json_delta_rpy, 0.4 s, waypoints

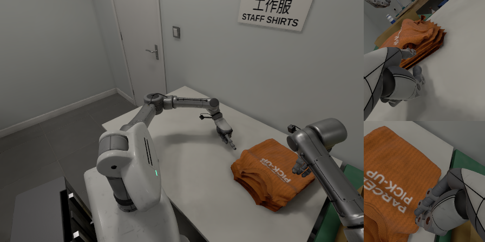R 647 -133 198, -34 1 -94, 94 0 -34, 0, tips 17 43 134, 25 54 135, 6 54 134, -11 55 131. L 642 249 24, 0 -21 -98, -2 98 -21, 0, tips 27 -86 102, 28 -151 110, 6 -43 72, -11 -40 63. Base. Camera 52 -257 792, 40 67 -63, 85 -53 -2

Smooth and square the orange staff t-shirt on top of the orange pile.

{"right": {"position": {"x": 0.1, "y": -0.1, "z": -0.2}, "rotation": {"roll": 0.1, "pitch": 0.0, "yaw": 0.0}, "thumb": {"thumb_x": -0.7, "thumb_y": 1.4, "thumb_z": -0.7}, "index": {"index_x": 0.0, "index_y": -2.1, "index_z": -0.4}, "middle": {"middle_x": -0.3, "middle_y": -0.3, "middle_z": 0.0}}, "left": {"position": {"x": 1.2, "y": -13.7, "z": -1.9}, "thumb": {"thumb_x": -0.3, "thumb_y": 0.1, "thumb_z": 0.3}, "index": {"index_x": 1.1, "index_y": -6.6, "index_z": -7.7}, "middle": {"middle_x": 0.1, "middle_y": 0.5, "middle_z": -1.3}, "ring": {"ring_x": 0.0, "ring_y": 0.0, "ring_z": -0.1}}}
